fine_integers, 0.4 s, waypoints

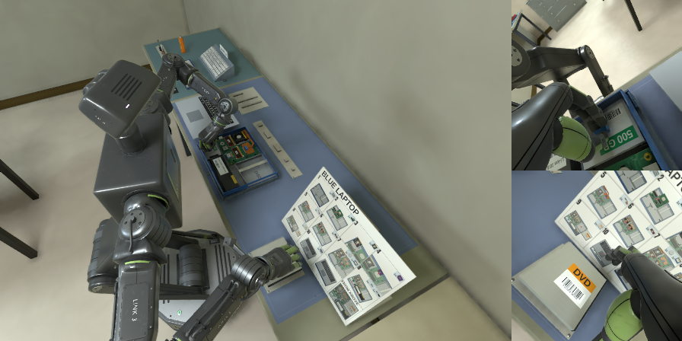R 351 -297 896, -1 0 -100, 87 48 0, 96, tips 14 -34 109, 21 128 109, 4 128 110, -14 118 112, -31 110 98. L 206 310 846, 0 -1 -100, 96 29 -1, 4, tips 16 -37 123, 23 -56 124, 6 -56 124, -10 -41 57, -22 -41 52. Base. Camera 253 -591 1737, 11 63 -77, 98 -20 -2
35102,-29677,89586,-15913,-27004,-17,9600,1417,-3439,10902,2085,12759,10878,445,12842,10953,-1412,11772,11177,-3076,10975,9803,20611,30980,84614,18679,25174,-185,418,1564,-3705,12299,2304,-5637,12365,602,-5609,12418,-968,-4144,5691,-2164,-4113,5151,0,0,0

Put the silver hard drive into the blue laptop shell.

35519,-29372,88917,-16606,-26827,228,9600,1506,-3386,10878,2096,12676,10938,436,12924,10927,-1211,12609,10891,-2932,12183,8739,20472,31001,84991,18675,25191,-195,42,1564,-4288,12140,2316,-5696,12391,628,-5274,12333,-1068,-4244,5591,-2125,-4105,5152,36,-38,0
